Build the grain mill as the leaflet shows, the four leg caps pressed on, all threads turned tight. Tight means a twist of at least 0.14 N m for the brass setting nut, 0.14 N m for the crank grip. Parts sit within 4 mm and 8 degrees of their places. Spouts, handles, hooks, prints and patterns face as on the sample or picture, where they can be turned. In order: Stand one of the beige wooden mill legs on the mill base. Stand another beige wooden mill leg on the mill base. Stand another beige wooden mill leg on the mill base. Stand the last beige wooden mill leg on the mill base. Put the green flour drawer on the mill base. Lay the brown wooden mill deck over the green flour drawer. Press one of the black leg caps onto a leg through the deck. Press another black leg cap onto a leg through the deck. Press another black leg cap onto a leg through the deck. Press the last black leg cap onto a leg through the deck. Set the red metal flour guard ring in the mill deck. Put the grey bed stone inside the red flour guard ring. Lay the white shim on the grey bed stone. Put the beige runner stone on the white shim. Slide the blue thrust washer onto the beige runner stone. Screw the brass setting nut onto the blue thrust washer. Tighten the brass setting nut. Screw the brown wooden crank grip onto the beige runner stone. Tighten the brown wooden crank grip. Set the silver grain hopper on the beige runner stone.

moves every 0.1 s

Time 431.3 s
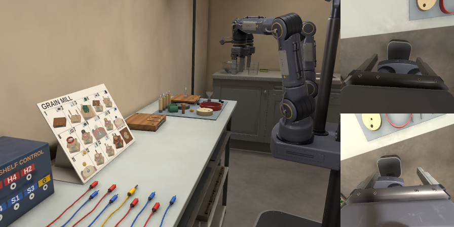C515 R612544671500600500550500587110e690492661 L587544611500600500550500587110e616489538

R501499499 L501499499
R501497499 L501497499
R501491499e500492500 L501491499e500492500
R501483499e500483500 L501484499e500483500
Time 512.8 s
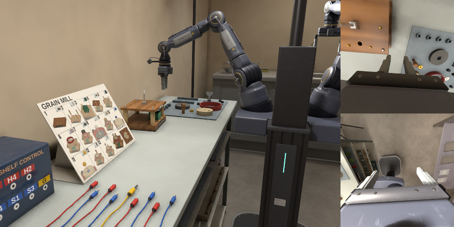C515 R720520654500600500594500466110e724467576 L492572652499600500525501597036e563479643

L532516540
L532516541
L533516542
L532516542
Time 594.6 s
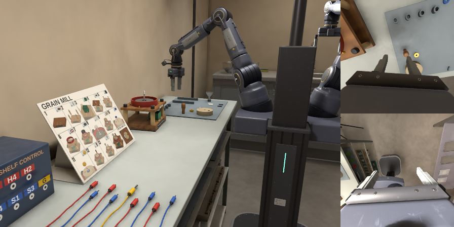C515 R720520654500600500594500466110e724467576 L509576667500600500560500580052e569475640

L538516537
L537515536
L536515535
L536516536500501500500
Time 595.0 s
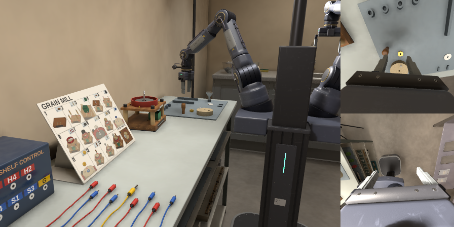C515 R720520654500600500594500466110e724467576 L527584686500600500560500580052e575476648

L537516537
L537515537
L537515537
L537516537
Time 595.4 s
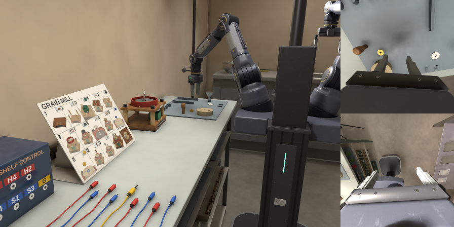C515 R720520654500600500594500466110e724467576 L543592702500600500560501580052e582481658

L537516537
L537515536
L537515536
L535515535
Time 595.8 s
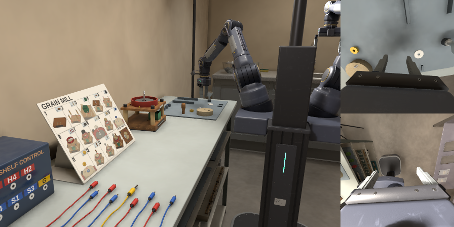C515 R720520654500600500594500466110e724467576 L559599719500600499560501580052e590489668

L532515533501501500500
L528515528
L517514516
L507513506
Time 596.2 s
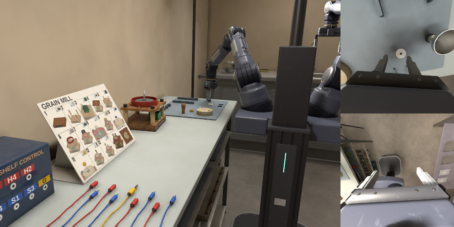C515 R720520654500600500594500466110e724467575 L570606730499600500561501579052e596497675

L501508501
hold
L500499499
hold
hold
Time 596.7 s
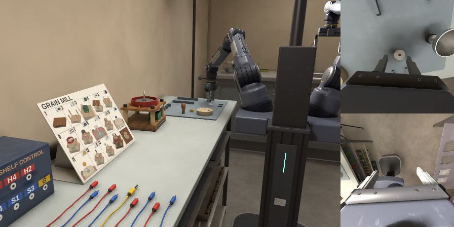C515 R720520654500600500594500466110e724467575 L571608731500600500561500579052e596499676

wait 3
L499499499
hold
L499499499
hold
hold
L501502500
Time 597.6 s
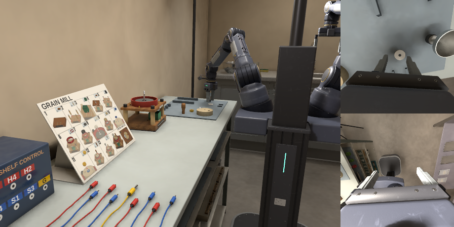C515 R720520654500600500594500466110e724467575 L570608731500600500561500579052e596499676

L502505502
L502509503
L502512503
L502511501
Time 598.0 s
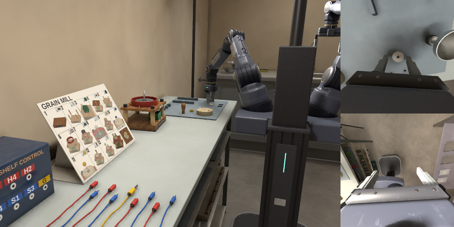C515 R720520654500600500594500466110e724467575 L571611732500600500561500579052e596502678

L501508500
hold
hold
L501499499500500499475
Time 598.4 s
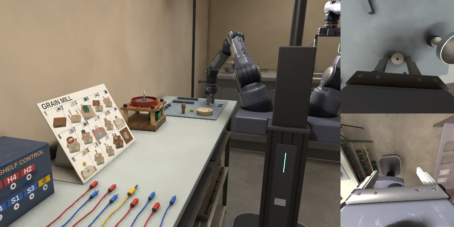C515 R720520654500600500594500466110e724467575 L571614733500600500561500579052e596503679

hold
L500499499500500500500
hold
hold
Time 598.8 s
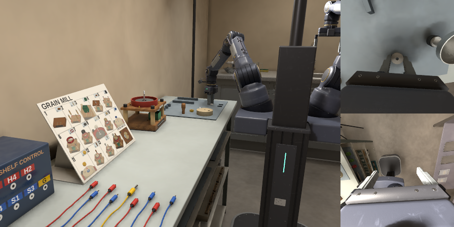C515 R720520654500600500594500466110e724467575 L571614733500600500561500579034e596503679

hold
hold
L500499499500500500493
L500499499500500500504
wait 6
L499493499
L497486497
L490482488e499486491
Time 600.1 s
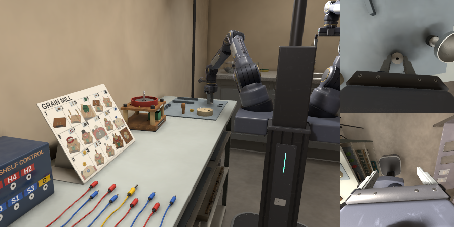C515 R720520654500600500594500466110e724467575 L571611732500600500561500579033e596501678

L481482478
L471482469
L465482463
L464483462
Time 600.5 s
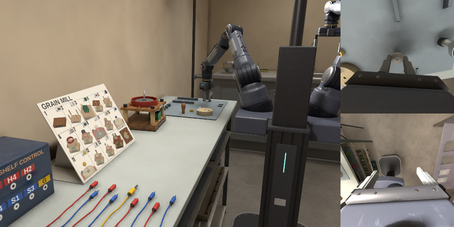C515 R720520654500600500594500466110e724467575 L560604721500600500561500579033e590492671

L463482461500499500500
L464482461
L463482460
L464482461
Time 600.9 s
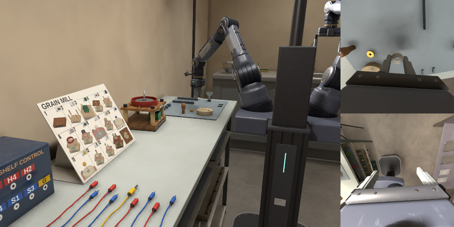C515 R720520654500600500594500466110e724467576 L546597706500600501560499580033e581484661

L463482461
L464482461
L464482461
L463482461499499501500
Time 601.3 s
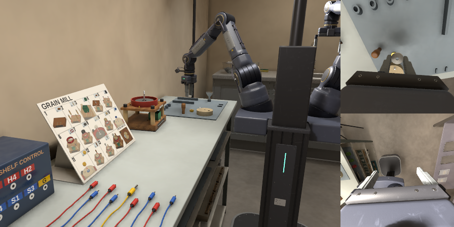C515 R720520654500600500594500466110e724467576 L528589688500600500560499580033e574479650

L463482461
L464482462
L464483461
L464482461
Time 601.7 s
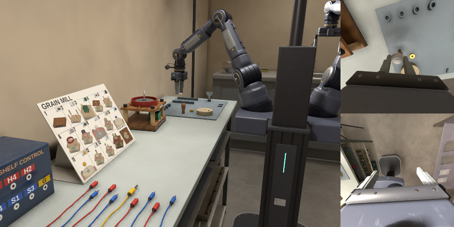C515 R720520654500600500594500466110e724467576 L512582671500600500560500580033e568476643

L464482461
L464482461500499500500
L464483461
L464482461
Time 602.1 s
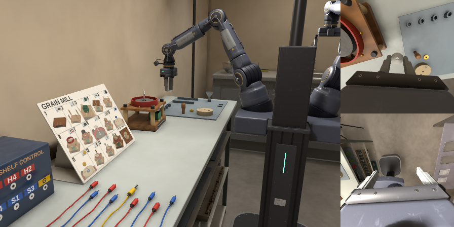C515 R720520654500600500594500466110e724467576 L497574655500600500559500581033e563477639

L463482461e483510502
L464483462e481513502
L464484462e477515500
L464483460e474517497
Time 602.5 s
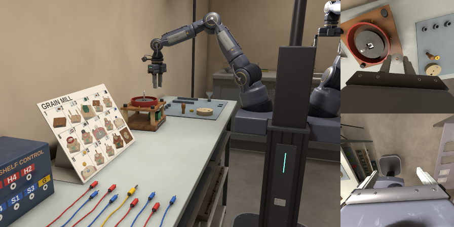C515 R720520654500600500594500466110e724467576 L483568641500600500559500581033e554482639

L464484460
L469489466
L476495474500499500500
L485502483
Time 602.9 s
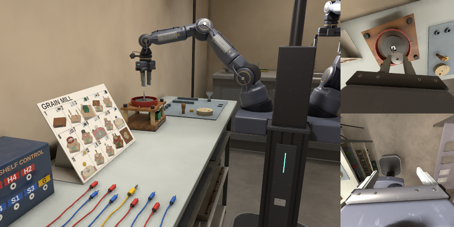C515 R720519654500600500594500466110e724467576 L467563624501600500559500581033e543490636

L493508491
L499507497
hold
hold
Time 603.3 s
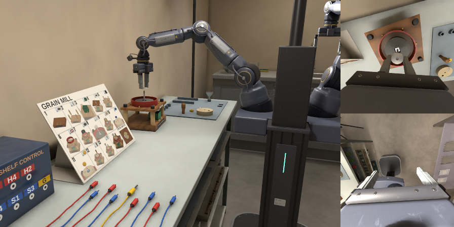C515 R720519654500600500594500466110e724467576 L465565622500600500558500581033e541492636

hold
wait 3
L502499499
hold
hold
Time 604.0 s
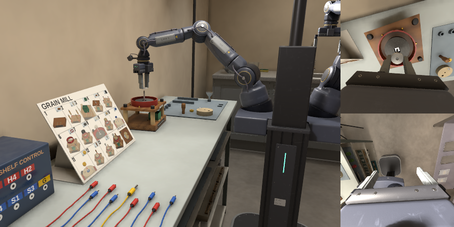C515 R720519654500600500594500466110e724467576 L466565622500600500558500581033e541492636

hold
L501501499
L501503499
L501505499
L501505499
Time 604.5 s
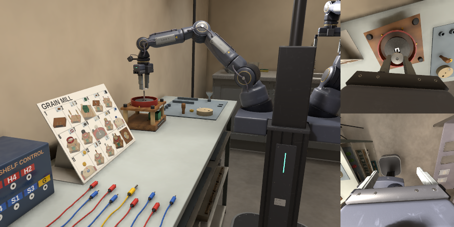C515 R720519654500600500594500466110e724467576 L466567622500600499558500581033e541493636

L501504499
L501504499
L501504499
L501503499
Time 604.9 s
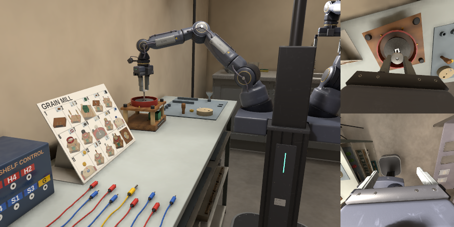C515 R720519654500600500594500466110e724467576 L466569622500600500558500581033e541493637

hold
hold
hold
L501504499
L501509499
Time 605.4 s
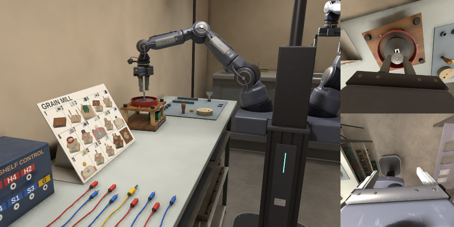C515 R720519654500600500594500466110e724467576 L466570622500600500558500581033e540493637

L501510499
L501507499
hold
hold
